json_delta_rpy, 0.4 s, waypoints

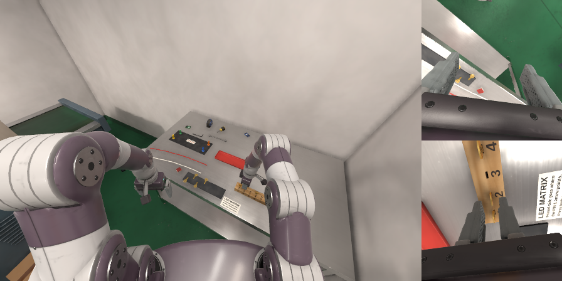R 481 -222 75, 1 0 -100, -87 50 -1, 24. L 322 211 308, 0 0 -100, 0 100 0, 94. Base. Camera 24 -2 895, 72 -2 -69, -2 -100 0

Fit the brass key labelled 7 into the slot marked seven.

{"right": {"position": {"x": 0.6, "y": 0.7, "z": -20.5}, "rotation": {"roll": 0.4, "pitch": 0.2, "yaw": -0.4}}, "left": {"position": {"x": 0.3, "y": -0.1, "z": -0.1}}, "base": {"forward": 0.1, "left": 0.0, "turn_left": 0.0}}
